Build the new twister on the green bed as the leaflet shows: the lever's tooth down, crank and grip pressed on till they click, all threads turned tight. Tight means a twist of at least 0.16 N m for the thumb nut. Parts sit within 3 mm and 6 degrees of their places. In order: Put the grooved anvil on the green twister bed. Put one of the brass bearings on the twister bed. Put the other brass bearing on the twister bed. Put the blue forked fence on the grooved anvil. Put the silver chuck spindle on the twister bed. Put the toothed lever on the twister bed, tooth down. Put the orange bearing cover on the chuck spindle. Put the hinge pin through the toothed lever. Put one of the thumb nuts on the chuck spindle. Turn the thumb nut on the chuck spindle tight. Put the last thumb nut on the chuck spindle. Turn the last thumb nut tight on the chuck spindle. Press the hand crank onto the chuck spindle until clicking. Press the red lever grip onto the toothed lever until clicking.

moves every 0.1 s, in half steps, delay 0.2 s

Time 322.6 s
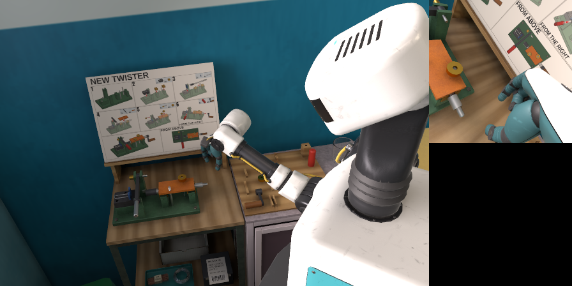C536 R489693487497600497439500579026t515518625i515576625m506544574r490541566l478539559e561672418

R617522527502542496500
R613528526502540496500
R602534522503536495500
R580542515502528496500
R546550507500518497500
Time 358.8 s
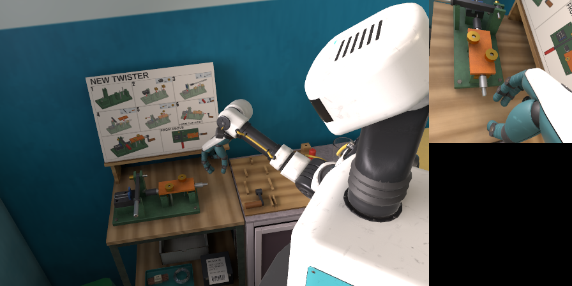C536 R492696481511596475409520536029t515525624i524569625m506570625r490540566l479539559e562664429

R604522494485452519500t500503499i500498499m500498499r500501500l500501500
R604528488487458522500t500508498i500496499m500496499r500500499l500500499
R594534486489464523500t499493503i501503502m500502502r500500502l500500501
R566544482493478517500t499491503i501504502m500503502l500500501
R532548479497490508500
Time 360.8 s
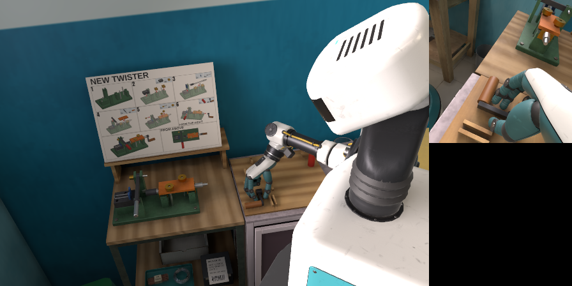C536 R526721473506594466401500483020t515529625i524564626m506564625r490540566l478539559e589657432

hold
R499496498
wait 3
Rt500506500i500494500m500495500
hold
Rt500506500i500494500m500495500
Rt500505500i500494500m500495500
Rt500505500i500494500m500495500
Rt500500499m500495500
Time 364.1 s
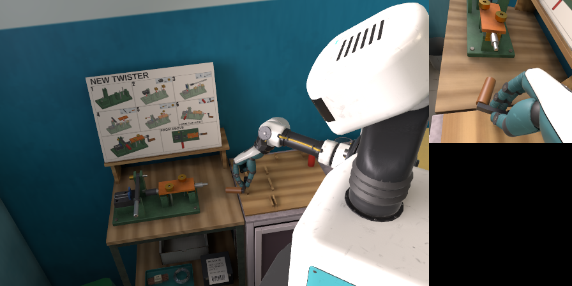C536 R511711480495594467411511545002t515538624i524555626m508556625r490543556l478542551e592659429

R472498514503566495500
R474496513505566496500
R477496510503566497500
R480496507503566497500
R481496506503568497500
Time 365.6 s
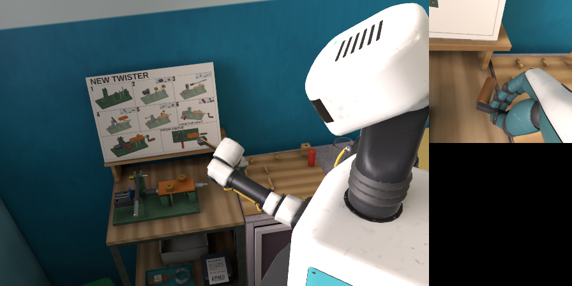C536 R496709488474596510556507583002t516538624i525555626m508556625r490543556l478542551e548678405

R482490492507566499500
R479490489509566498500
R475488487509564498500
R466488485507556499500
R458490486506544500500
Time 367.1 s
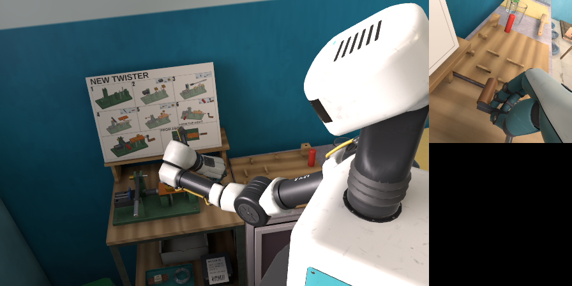C536 R486707485496594535599499514002t515538624i524555626m504555625r490543556l478542551e517660408

R493496495506504495500
R495496494505502496500
hold
hold
hold
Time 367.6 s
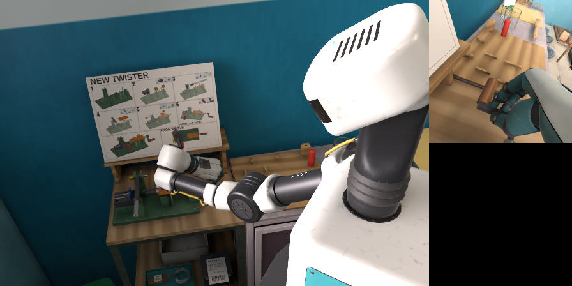C536 R484707485502593538599493511002t515538624i524555626m504555625r490543556l478542551e514657408

hold
Rt503527488m502488493
R502496499
hold
R503496497
hold
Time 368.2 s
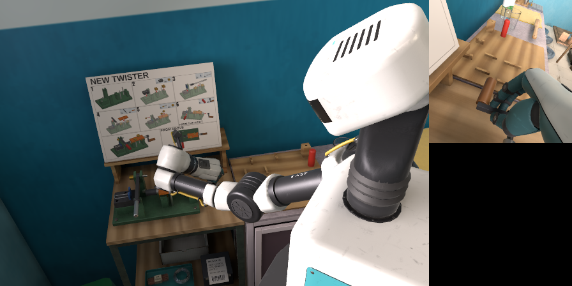C536 R484707485502593538599493511002t515538624i525555626m508555625r490543556l478542551e514657408

hold
hold
R499496496
R498496494
R496494493
R498494494
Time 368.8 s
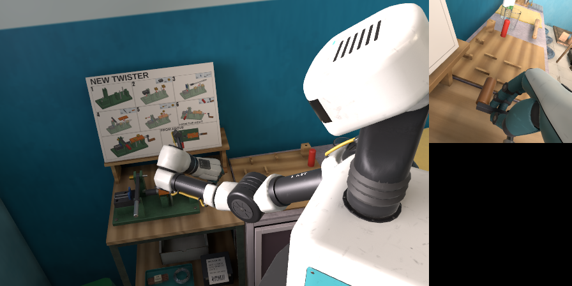C536 R485707485502593538599493511002t515538624i525555626m508555625r490543556l478542551e514657408

R496494495
R496496495
R495496497
Rm497487493
R495494497
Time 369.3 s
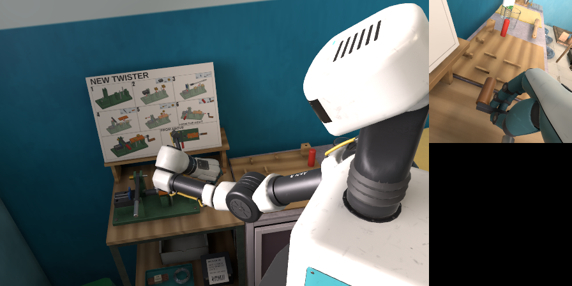C536 R483707484502593538599493511002t515538624i525555626m508555625r490543556l478542551e514656407

hold
R493494495
R495496497
R493496495
R493496495
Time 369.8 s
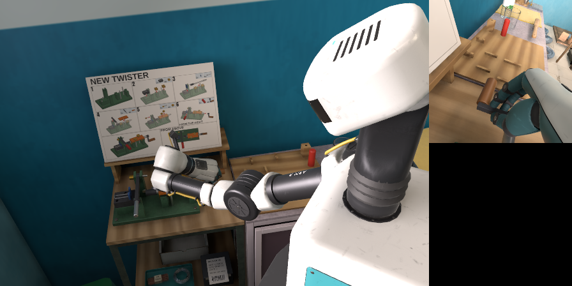C536 R482707484502593538599493511002t515538624i524555626m504555625r490543556l478542551e512655408

hold
R497496497
hold
hold
hold
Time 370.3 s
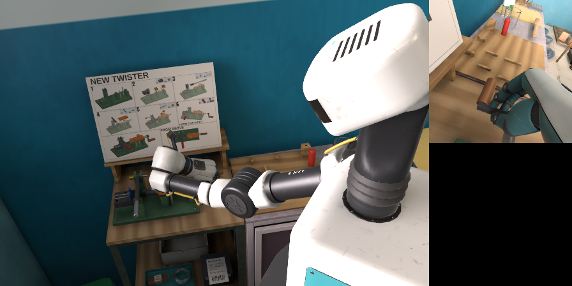C536 R481707484502593538599493511002t515538624i524555626m504555625r490543556l478542551e511653408

hold
R496494495
R493494495
R493494495
R495496497
R493496495i496485493m501487492
R493496495
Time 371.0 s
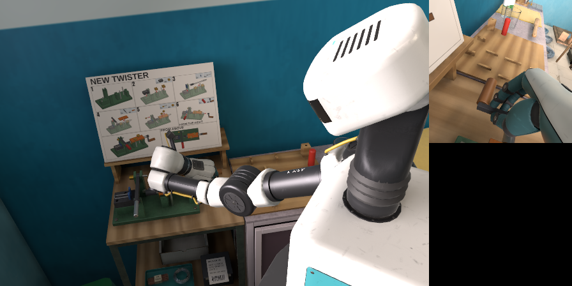C536 R479707484502593538599493511002t515538624i524555626m504555625r490543556l478542551e509651408

R493496495
R490494495
R490494495
R490494495500500500500
Rt503524489i497483493m499485492
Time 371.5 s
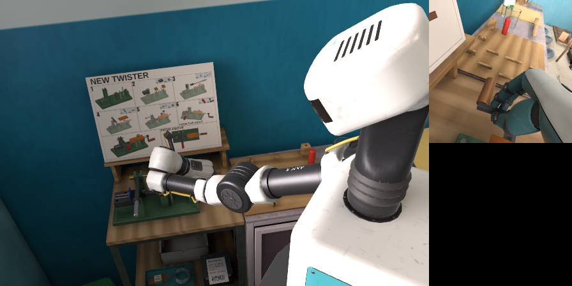C536 R478707484502593538599493511002t515539624i524556626m506557625r490543556l478542551e508648409

hold
hold
R495494497
R497494497
R499494498
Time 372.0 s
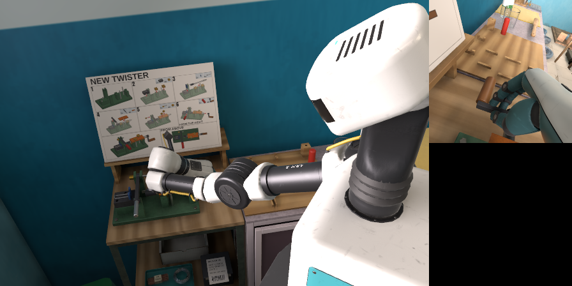C536 R478707484503593538599492510002t516540624i526557626m508557625r490543556l478542551e507647409

R502494499
R503494497
R504494499
R507494499
R509494498
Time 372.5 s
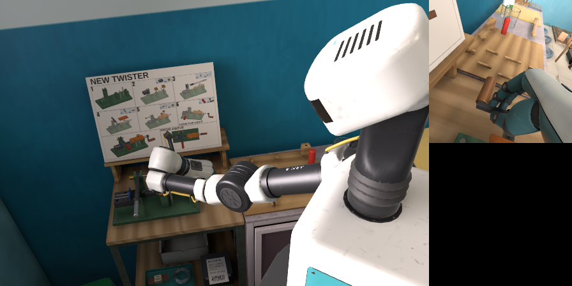C536 R478707484502593538599493511002t516539624i526556626m508557625r490543556l478542551e508649409

R510494499
R510494499
R510494499
R511496498
R513496499t502527488m498488494
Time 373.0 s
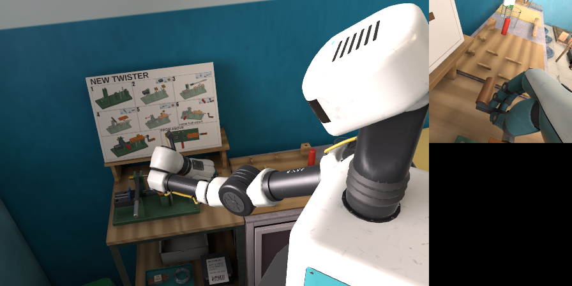C536 R479707484502593538599493511002t516538624i526554626m507555625r490543556l478542551e510652408

R513496499
R514494501
hold
R513496499t503529487i495488494m499491494
hold
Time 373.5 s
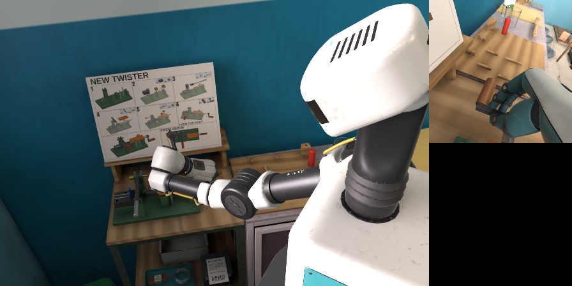C536 R480707484501593538599494512002t515535625i525552625m507553624r490543556l478542551e511654408

hold
R507496499
R502496499t504530487i498489495m499492496
R497496497
R496496495
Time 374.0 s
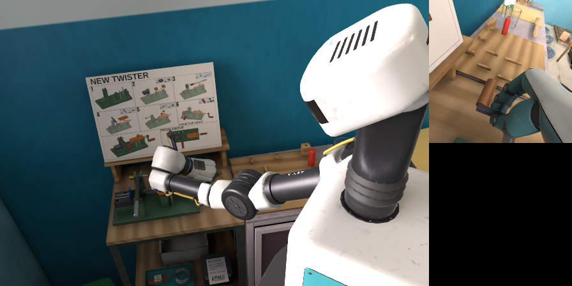C536 R480707484501593538599494512002t514535625i522552625m507553624r490543556l478542551e511653408

R497496497
hold
hold
Rt504529487m498489494
hold
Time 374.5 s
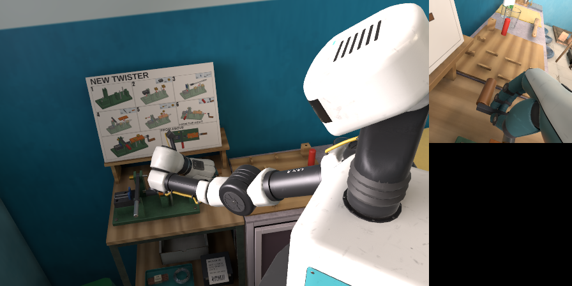C536 R480707484502593538599493511002t515537624i523554625m507554624r490543556l478542551e510651408

hold
hold
R499494496
R498494494
hold
hold
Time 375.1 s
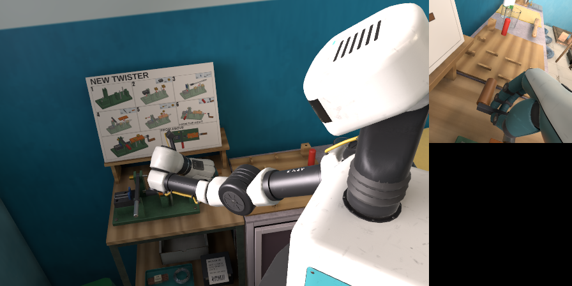C536 R479707484502593538599493511002t514537624i523554625m505555625r490543556l478542551e510651408

hold
Rt503522492i498489496m500491496
Rt501507498i500496499m500497499
Rt500499500i500501500m500501500
Rt500497500i500503500m499503500
Rt500496500i500505500m500505500
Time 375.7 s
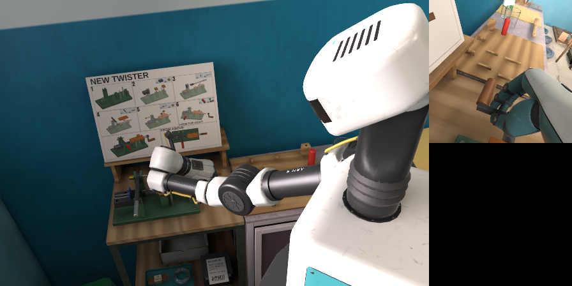C536 R479707484502593538599493511004t514536625i523555626m506555625r490543556l478542551e509651408

Rt500493500i500509500m500509500r500498504l501498502
Rt501495500i500507500m501506500l500499503
Rr500498507l501498506
Rr500500504l500499504
Rr500500502l500500502
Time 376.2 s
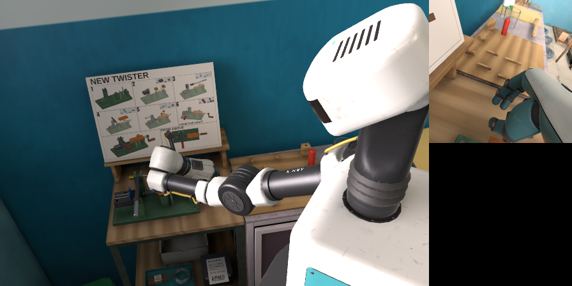C536 R479706484502593538599493511020t515529624i523564626m506564625r490541559l478540553e509651408

Rr500500502l500500502
Rl501499503
Rr500500502
Rr500500502
hold
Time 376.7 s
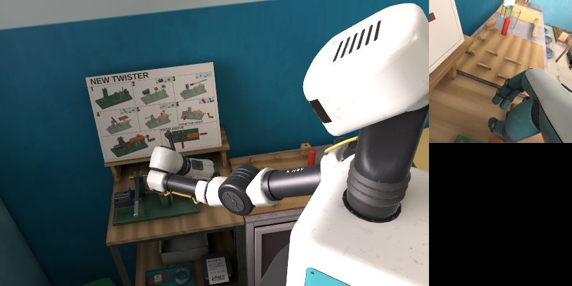C536 R479706484502593538599493511020t515529624i523564626m506564625r490541564l478539559e509651408

Rr500499501
hold
hold
R503496497
hold
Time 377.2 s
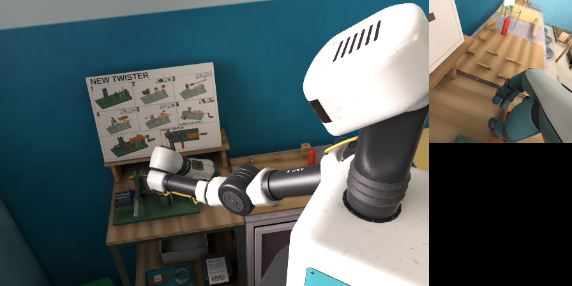C536 R479706484502593538599493511020t515529624i523564626m506564625r490540566l479538560e509651408

hold
hold
R499480490t500495500i500506500m500506500
R500464484500502500500t500491500i500509500m500510500
R507452483503504500500
R523452493504506502500
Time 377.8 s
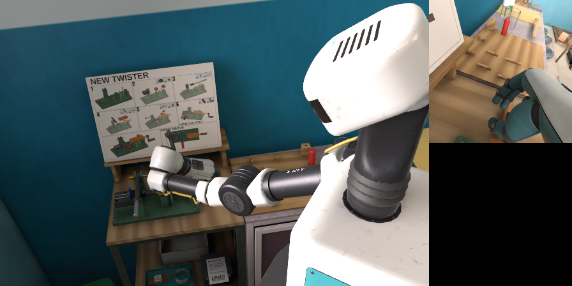C536 R479705483502593538599493511026t515526624i523567626m506567625r490540566l479538560e510653407

R557464514507510502500
R591478537508514503500
R612492551508516503500
R617496557508514503500
R618498558505510503500
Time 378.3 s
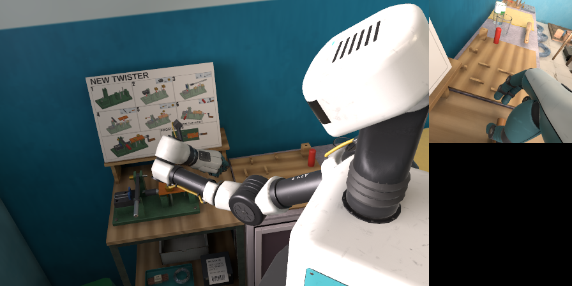C536 R489697485503591541600494504038t515520624i523573626m506574625r490540566l479538560e517660408

R618498556503506503500
R621494553498502501500
R622492550493498501500
R624490550487494498500
R625488548483490499500
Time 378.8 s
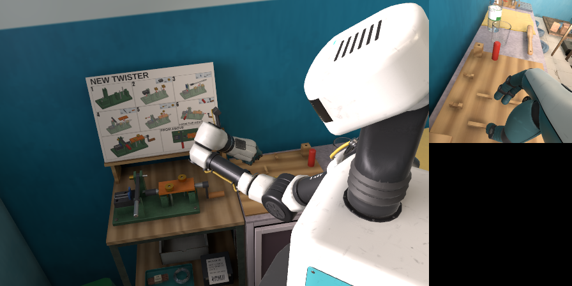C536 R521697501504590543600497497038t515520624i523573626m506574625r490540566l479538560e544668420

R625486545479488497500
R626482541473488497500
R627480535468488497500
R626478528466488498500
R623482522463488501500
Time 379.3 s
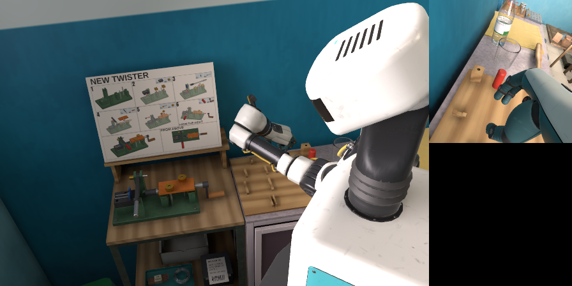C536 R549695512502596529600496505038t515520624i523573626m506574625r490540566l479538560e565664429

R611492514464492502500
R578516506474496501500
R540536500487498501500
R510532496
hold
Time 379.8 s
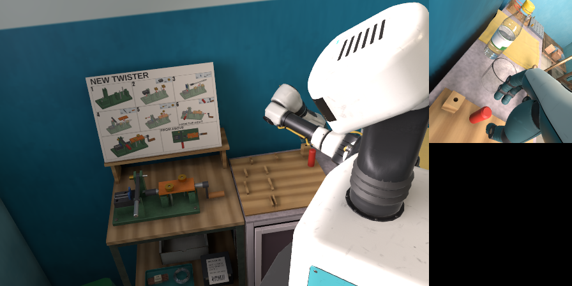C536 R576694516500600502599499514038t515520624i523573626m506574625r490540566l479538560e585651437

hold
R500496497
hold
R502510496
R503534497
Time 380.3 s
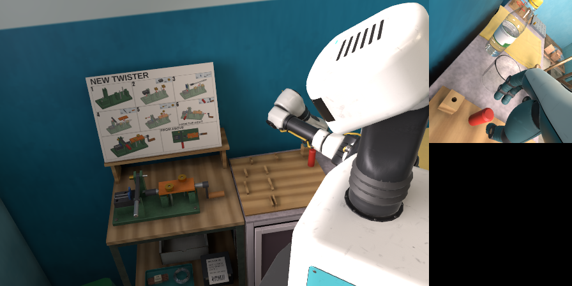C536 R578699516500600500599500514038t515520624i523573626m506574625r490540566l479538560e584652437

R503552497
R502556496
R500542497
R499520496
hold
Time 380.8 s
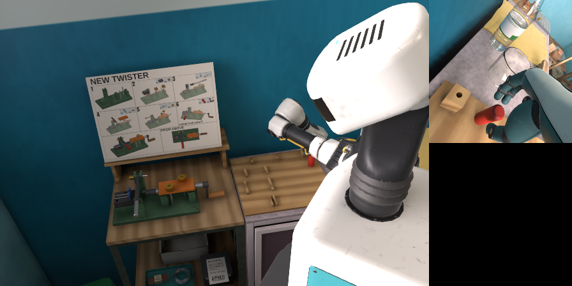C536 R579710516500600500599500514038t515520624i523573626m506574625r490540566l479538560e580656435

hold
R502496496
Rt500506500i500494500m500495500
hold
Rt500506500i500494500
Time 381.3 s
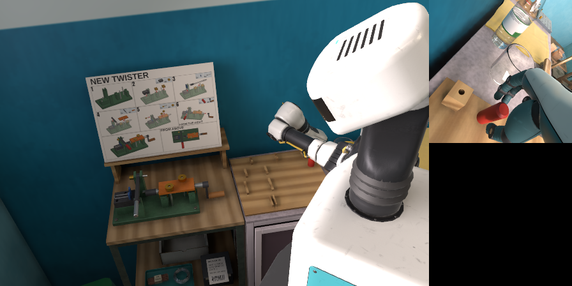C536 R579711516500600500599500514038t515520624i523573626m506574625r490540566l479538560e579656435

Rt500505500i500494500m500495500
Rt500504500i500494500
Rt500504500i500494500m500495500
Rt500499500m500495500
Ri500499499m500495500
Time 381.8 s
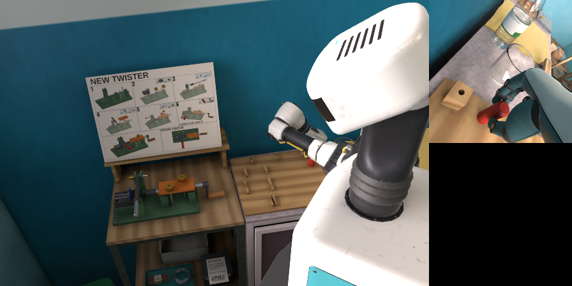C536 R579711516500600500599500514021t515528625i523564626m506566625r490540566l479538560e579656435

Rm500495500
Rm500495500
Rt500506499i500497500m500499500
Rt501514497i499494499m500497498r500501498l500501498
Rt501520494i499491497m500494496r500500497l501500497
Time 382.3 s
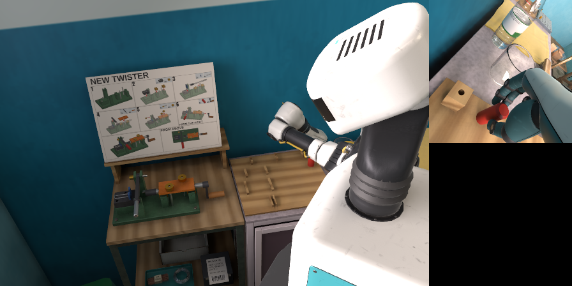C536 R579711516500600500599500514020t515526625i524562625m506560626r490540566l479538560e579656435

Rt501516495i499492497r500500497l501500497
Rt501514496r500500497l501501497
Rr500500497l501501497
Rm499494498r500500497
Rr500501497l500500498
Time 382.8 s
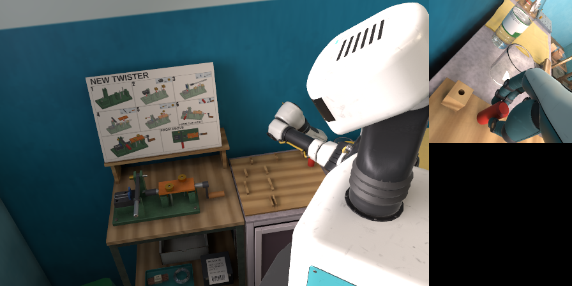C536 R579711516500600500599500514017t515529624i524561625m507560625r490540562l479539556e579656435

hold
Rr500501497l500500498
R500486497
R500470497
R495450497500496497500r500501499l500501499
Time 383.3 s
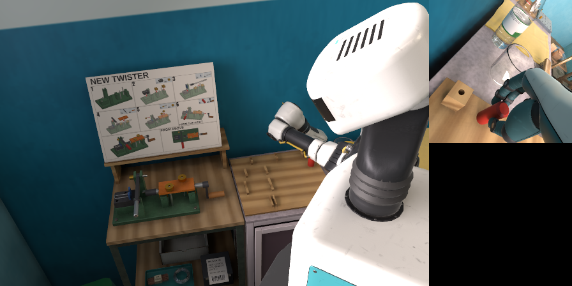C536 R579711516500600500599500515017t515529624i524561625m506560625r490541557l479540552e580656435

R483438496499488490500
R468430491497474479500
R447428485496462466500r499501499l500501499
R433426479497454457500t501516496m500493497
R426428477496452453500t501518495i498491497l500501500
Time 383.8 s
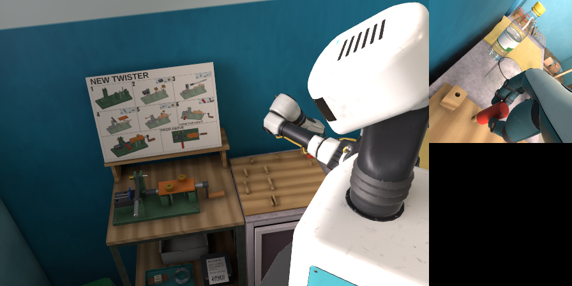C536 R575698516510600499596491526017t515529624i524561625m506560625r490542557l478541551e581655435

R431434473494458454500t502520494i498490497m500492496
R439442471494468460500t502519494
R459458475496480471500i498489496
R481478485
R495492494
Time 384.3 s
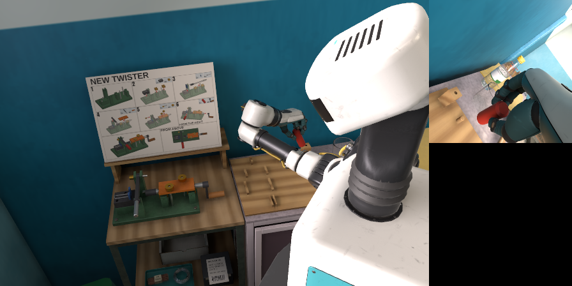C536 R560682510544590505573462556016t515529624i524561625m506560625r489543556l478542551e569663430

hold
hold
R500496497
hold
R500496497502500499500 B500501503
B498504513
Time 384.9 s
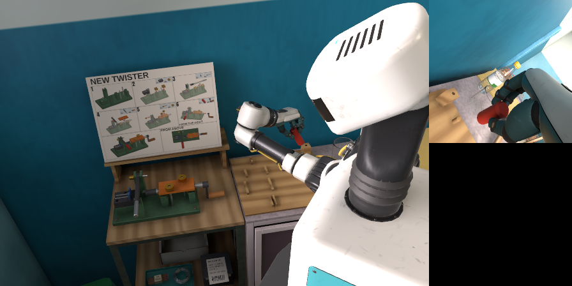C536 R559681509547588505571459558016t515529624i524561625m506560625r489543556l478542551e566664429

B496508527
B493512542
B492515553
B490518563
B489520570
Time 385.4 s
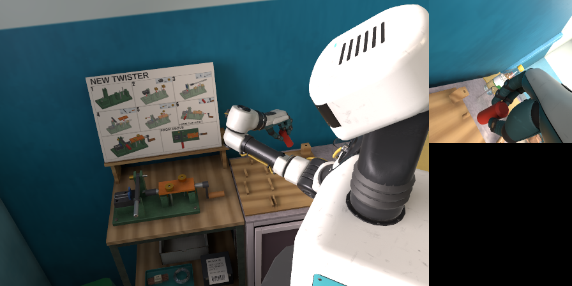C536 R546681507546588509566459563016t515529624i524561625m506560625r489543556l478542551e559664427

B488521575
B488521576
B488520573
B489519566
B491516558
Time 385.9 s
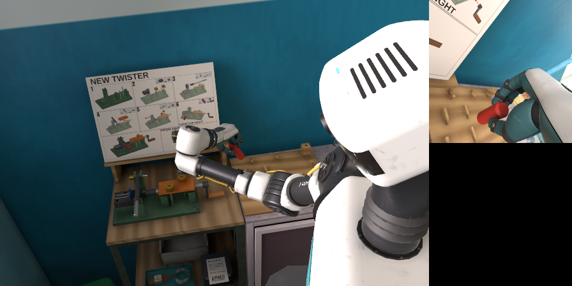C536 R501681489543588521548459577016t515529624i524561625m506560625r489543556l478542551e534664415

B493513547
B495510535
B497506520
hold
hold
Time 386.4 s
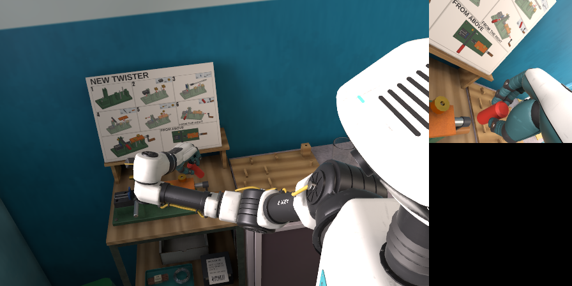C536 R471681468538588529531458585016t515529624i524561625m506560624r489543556l478542551e517664402

hold
hold
hold
R487502474507484486500
R474512456513466472500
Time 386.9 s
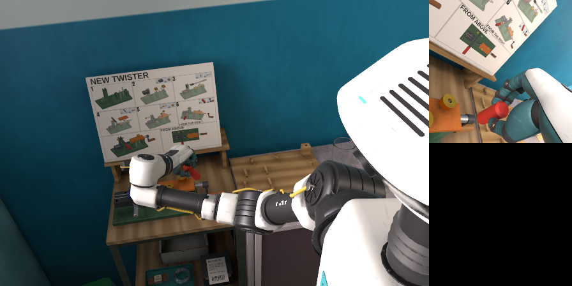C536 R469681467537588529530459586016t515529624i524561625m506560624r489543556l478542551e517664401

R465520443516456464500
R464520441518454463500
R464522438518454460500
R464522438518452460500
R464522438518452460500
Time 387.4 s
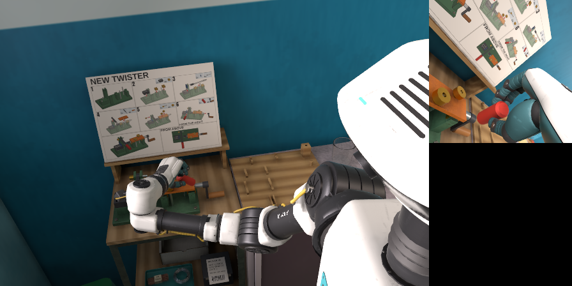C536 R463684458545575548498447585016t515529624i524561625m506560624r489543556l478542551e518672391

R466520440518454460500
R466522437520454459500
R466522437518456460500
R466522437518456460500
R464522438520456459500
